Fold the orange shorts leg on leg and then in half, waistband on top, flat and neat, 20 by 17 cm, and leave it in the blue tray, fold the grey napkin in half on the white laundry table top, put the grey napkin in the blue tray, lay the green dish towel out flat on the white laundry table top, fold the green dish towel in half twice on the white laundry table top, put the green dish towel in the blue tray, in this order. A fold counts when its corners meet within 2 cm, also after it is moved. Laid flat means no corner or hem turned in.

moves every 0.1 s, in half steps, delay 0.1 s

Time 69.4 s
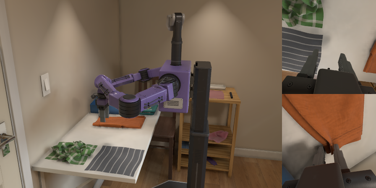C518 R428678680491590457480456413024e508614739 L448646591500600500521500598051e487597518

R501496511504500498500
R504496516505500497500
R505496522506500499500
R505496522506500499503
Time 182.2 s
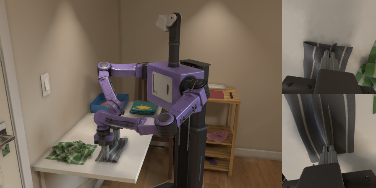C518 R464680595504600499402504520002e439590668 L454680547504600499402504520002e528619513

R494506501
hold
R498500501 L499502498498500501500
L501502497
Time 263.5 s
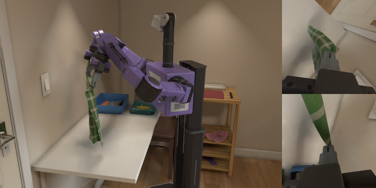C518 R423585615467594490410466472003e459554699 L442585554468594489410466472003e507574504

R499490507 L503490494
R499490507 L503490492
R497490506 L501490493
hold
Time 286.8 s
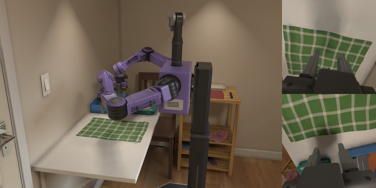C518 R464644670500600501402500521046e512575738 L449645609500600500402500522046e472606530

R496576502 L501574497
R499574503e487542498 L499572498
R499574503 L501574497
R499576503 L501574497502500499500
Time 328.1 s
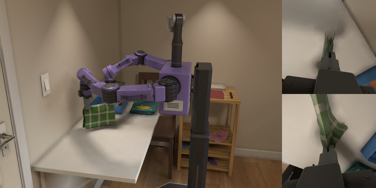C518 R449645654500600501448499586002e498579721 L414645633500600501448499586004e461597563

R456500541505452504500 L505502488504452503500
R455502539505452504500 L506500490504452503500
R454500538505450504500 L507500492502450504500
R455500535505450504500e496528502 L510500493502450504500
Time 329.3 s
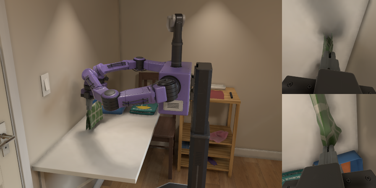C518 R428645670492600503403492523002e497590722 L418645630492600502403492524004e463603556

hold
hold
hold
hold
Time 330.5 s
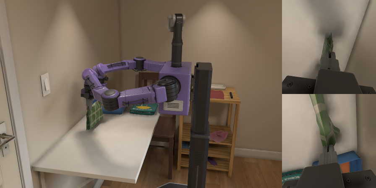C518 R427645670492600502403491523002e497590722 L418645630492600502403491523004e463603556

hold
hold
hold
hold
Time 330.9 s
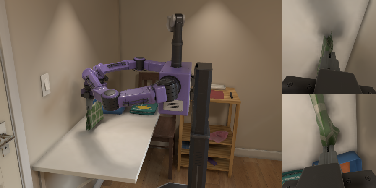C518 R427645670492600502403491523002e497590722 L418645630492600502403491523004e463603556

hold
hold
hold
hold
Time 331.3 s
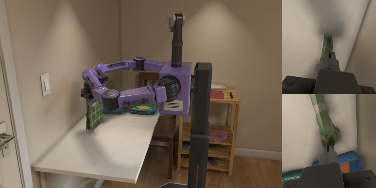C518 R427645670492600502403491523002e497590722 L418645630492600502403491523004e463603556

hold
hold
hold
hold
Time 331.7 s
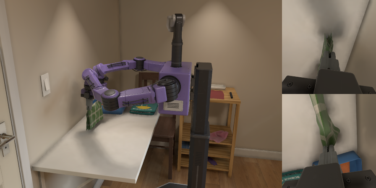C518 R427645670492600502403491523002e497590722 L418645630492600502403491523004e463603556

hold
hold
R511510499501500502500 L510510497501500502500
R519522497502500504500 L518522495502500504500
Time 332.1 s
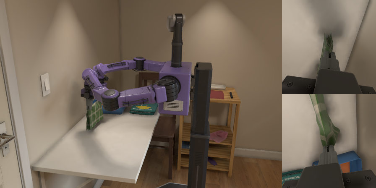C518 R427645670492600502403491523002e497590722 L418645630492600502403491523004e463603556

R527532495501500506500 L526532493503500505500
R529534494501500506500e511520521 L529532494501500506500
R535534493501500506500 L534534491501498506500
R538534491501500506500 L538534491501498506500
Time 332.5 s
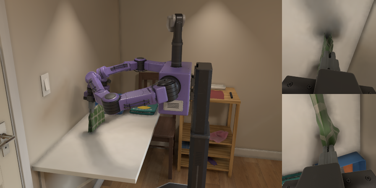C518 R431650669488599503403488522002e499591725 L422650629488599503403488523004e464607552

R543534491502500508500 L542536489502498508500
R543536491502500508500 L543534491502500508500
R545536490503500510500 L543536491501500511500
R543540491504500512500e516518521 L543538491502500512500e510514481
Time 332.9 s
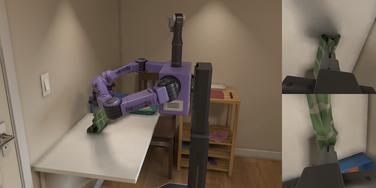C518 R438656668483599504404483522002e501594729 L429656627484599504404483522004e466611547

R543540491503500514500 L543542491502500512500e520534469
R543542491503500514500 L543542491503500514500
R543542491502500512500 L545542490505500513500
R543542491502500512500 L542542489503500514500
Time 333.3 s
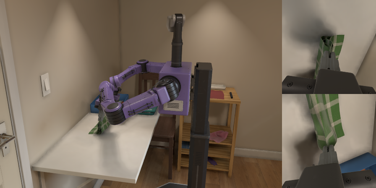C518 R445663666476597506406475522002e504597732 L437663626476597505406476522004e469616542

R543542491502500512500 L543542491503500514500
R545542490505500513500 L543542491502500512500
R543542491505500513500e508526507 L543542491503500514500
R542540489505498513500 L542542489503500514500
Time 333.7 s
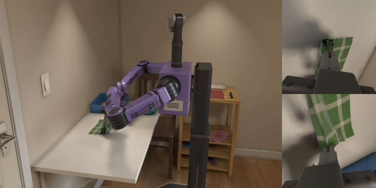C518 R453670665468595508408467522002e506599734 L444670624468595507408468522004e472620538

R538536491502500512500 L538536491503500514500
R535528493502500512500 L534528491502500512500
R531524495502500512500 L530524493504500512500
R529522494504500512500 L529522494504500512500e516516487
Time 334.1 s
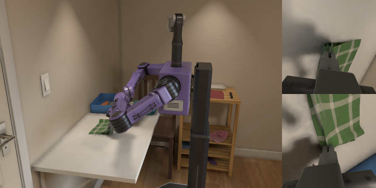C518 R459676663461592509411460521002e507603735 L450676623461592509411460521004e475623534

R529522494504500512500 L529522494504500512500e517520489
R526520493503500510500 L526522493501500511500
R520514496 L518514495
R510508497500500504500 L510508497500500504500
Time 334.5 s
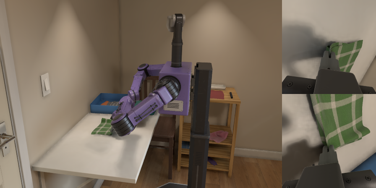C518 R464680662455589511414454520002e507606734 L455680622455589511414454520004e478626532

hold
hold
hold
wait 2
R501500502500500500510 L498500501499498498510
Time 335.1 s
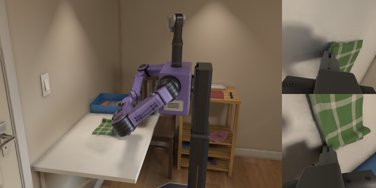C518 R465680662454588511414453520002e507607734 L456680621454588511414453520004e479626532

R501498502500500500522 L500498500499498498520
R501494502 L500496500500500500500
R500492500500500500512 L502492499500500500513
R502492499 L502492499
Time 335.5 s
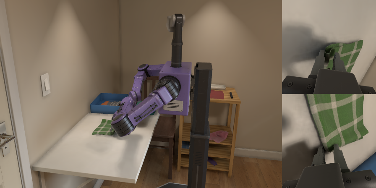C518 R465680662454588511414453520024e507606734 L456680621455588510414453520024e478626532

R502490499 L502490499500500500500
R508478498 L506480499
R514466497500500500504 L514466497500500500504
R520456496e503482505 L519456497
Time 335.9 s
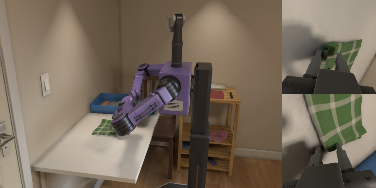C518 R465678662454588511414453520036e507605735 L456678621454588510414453520037e478626532

R516452496501500497500e502482504 L519452497499500498500
R490450498499500485500 L508450498498500488500
R462450502495498473496 L497448499494498476500e484480508
R440448502492498463500 L489448501493498465500e480478517
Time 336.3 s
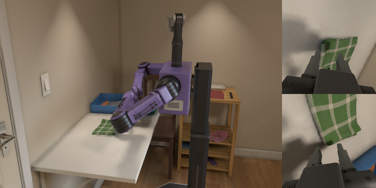C518 R468670661456589511413454520040e507602735 L459670621456589510413454520041e476622531

R434448503491498462497 L488450504493498465500
R435460500492500463500 L493462504496500475500
R437478501492500468500
R437492501492500472500e473502467
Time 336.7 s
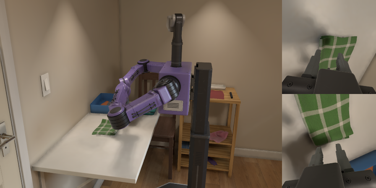C518 R457662662476597506405475521034e505596734 L457662621473596506406472521041e473618534

R437500504493500474496e475512466 L500500500499500498500
R435502505493500474500e471514459
R439500505494500476500e469510453
R458500502495500482500
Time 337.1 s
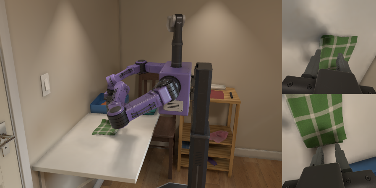C518 R446661662492600502403492522030e501597728 L457661621475597506406474521041e473617534

hold
hold
hold
R501500502501500502500
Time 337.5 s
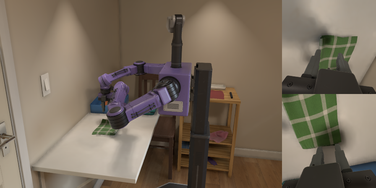C518 R441661662501600500402501522030e498598723 L457661621475597506406474521041e473618535

R504502500501500502504 L500502500
R524510494 L500512500499500494500
R549520490500500500506 L502524499497500486503
R568526487e514508522 L503532501496500480500
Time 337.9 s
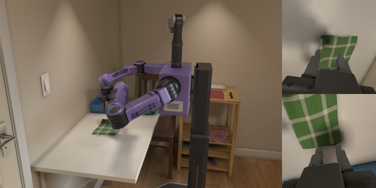C518 R442661662500600500402500521034e498597724 L457662621476597506406475521041e473618535

R574528486500500500504e518512526 L503536501495500478500
R576528485 L503536501495500478500
R575530483500500500504 L503536501496500480500
R576530485 L503536501496500480500e500522513
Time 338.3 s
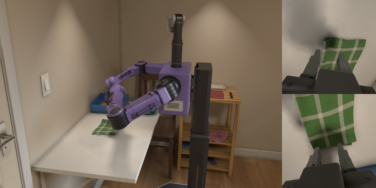C518 R454666660499600500402499522042e501599728 L458667621488599503403487522044e473620536

R571530485 L503536501496500480503
R551534489 L503536501
R525540496 L503534501
R508544498 L500536500499500498500
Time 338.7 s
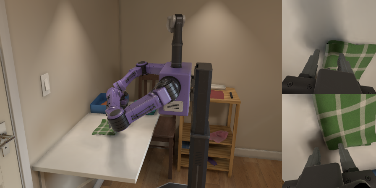C518 R465671657499600501402499522046e503600731 L458674621499600501402499522047e473623538

R502546499e499528494 L499536498
R499544498e499528494 L499536498
R500542500499500498496e503532496 L500534500500500500495
R496530502500500500500e500518496 L498522501
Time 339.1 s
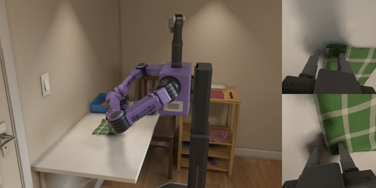C518 R466679657500600501402500522046e503605730 L458680621500600500402500522047e474626539

R496516502500500500495e502512499 L496512502500500500494
R494504501e499502498 L494502501
R494502501500500500496 L494502501500500500496
R492502502 L492502502
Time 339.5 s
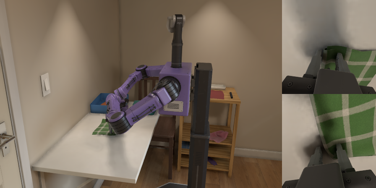C518 R466682657500600501402499521037e503607729 L458682621500600500402500522037e474627539

R494502501500500500495 L492502502500500500494
R492502502 L492502502
R494502501500500500494 L494502501500500500495
R492502502 L492502502
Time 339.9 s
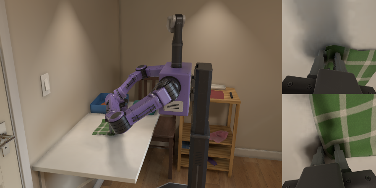C518 R465683657499600501402499521028e503607729 L457682622500600500402500522027e474627540

R492502502499500498496 L492502502500500500496
R492502502 L492502502
R492502502500500500494 L492502502500500500495
R492502502 L492502502
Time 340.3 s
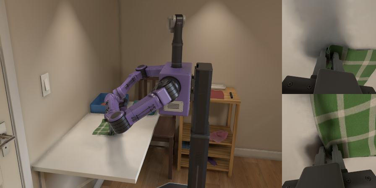C518 R464682658500600500402500521019e502607729 L455682622500600500402500522018e474627540

R492502502500500500493 L492502502502500499493
R490502503500500500493 L492502502502500499494
R490506503500500500495 L492502502500500500495
R490506503500500500495 L491502500
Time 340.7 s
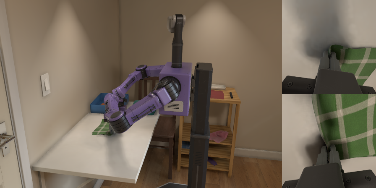C518 R463682658500600500402500521009e502607729 L454682622500600501402500522006e474627540

L491502500
R496508500
L496502500
hold
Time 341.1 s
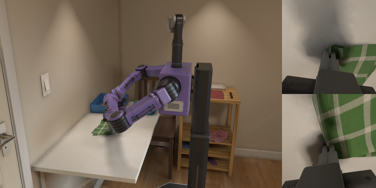C518 R462682658500600500402500521004e502606729 L453682622500600500402500522004e473626541

R498508501500500500490
hold
hold
R496500502 L496494500
R494492501 L496486500
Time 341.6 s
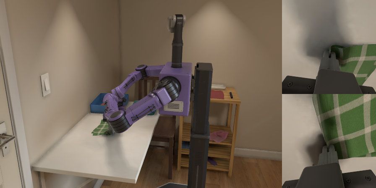C518 R461682658500600500402500521004e502606729 L453682622500600500402500522004e473626541

R492484502 L494480501
R490476503 L492474502500498500500
R480464506502498504500e498486501 L481464503502498504500
R468454508502498508500e498482501 L468454508502500508500
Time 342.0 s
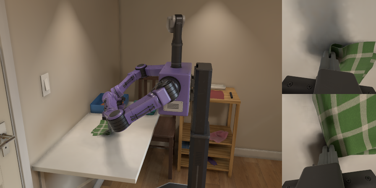C518 R460679659500600500402500521004e502605729 L452679623500600500402500521004e472625541

R455448510504500512500e498480501 L457448509502500512500
R451444510503500514500 L452446512503500514500
R452446512503500514500 L451444510503500514500
R454444511504500516500 L451444510503500514500
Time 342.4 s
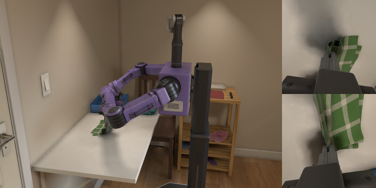C518 R453670660493600502402493521004e502602729 L445670624493600502402493521004e470621542

R454444511504500516500 L453444509503500514500e489478508
R451444510503500514500 L454444511503500514500
R451444510503500514500 L454444511503500514500
R452444512503500514500e495482496 L453444509503500514500
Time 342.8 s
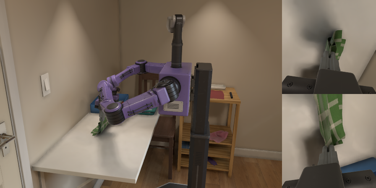C518 R445661662485599504403484520004e501597728 L437661626485599504403485520004e468616543

R458450511504500516500 L457450509504500516500
R464456510504500516500 L463454508504500516500
R468460508504500516500 L467460506504500516500e495490503
R470460507504500516500 L469460505504500516500
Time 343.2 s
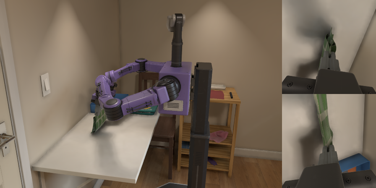C518 R438652664476597506405475520004e501593728 L430652627477597506405476520004e467612545

R470460507504500516500 L469462505504500516500
R471462506503500514500 L471462506503500514500
R480474506503500510500 L480474506501500511500
L490486503
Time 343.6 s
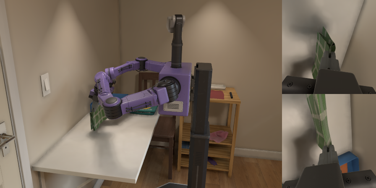C518 R433646665468594507408467519004e501591728 L425646628469595508407468520004e466610545

R496496502
hold
hold
hold
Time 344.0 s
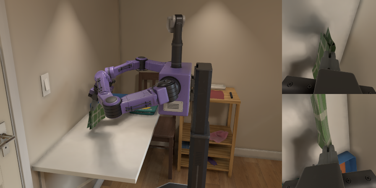C518 R432645665467594508408466519004e501590728 L424645629467594508408466520004e466609545

hold
hold
hold
hold
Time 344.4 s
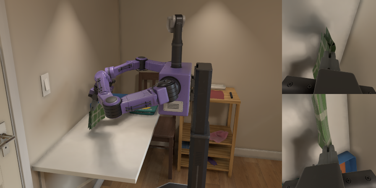C518 R432645665467594508408466519004e501590728 L424645629467594508408466520004e466609545

hold
hold
hold
hold
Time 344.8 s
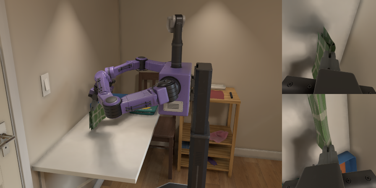C518 R432645665467594508408466519004e501590728 L424645629467594508408466520004e466609545

hold
hold
hold
hold
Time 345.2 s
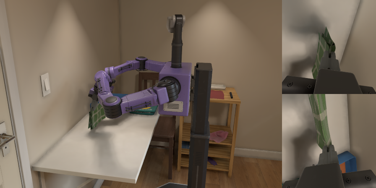C518 R432645665467594508408466519004e501590728 L424645629467594508408466520004e466609545

hold
hold
hold
hold
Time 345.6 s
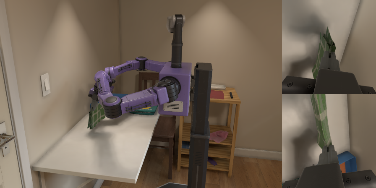C518 R432645665467594508408466519004e501590728 L424645629467594508408466520004e466609545

hold
hold
hold
hold
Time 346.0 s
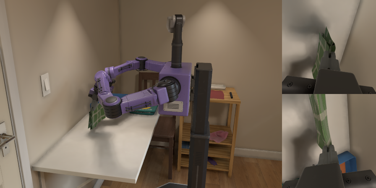C518 R432645665467594508408466519004e501590728 L424645629467594508408466520004e466609545

hold
hold
hold
L500500500500500500510
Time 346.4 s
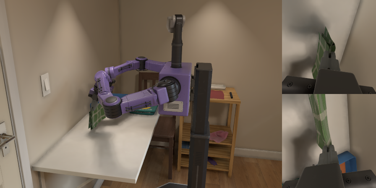C518 R432645665467594508408466519004e501590728 L424645629467594508408466520004e466609545

L500500500500500500506
hold
hold
L500500500500500500508
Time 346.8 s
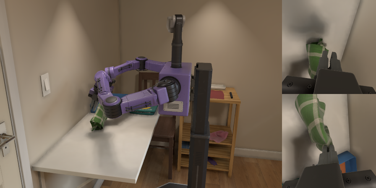C518 R432645665467594508408466519004e501590728 L424645629467594508408466520010e466609545

hold
L500500500500500500509
hold
hold
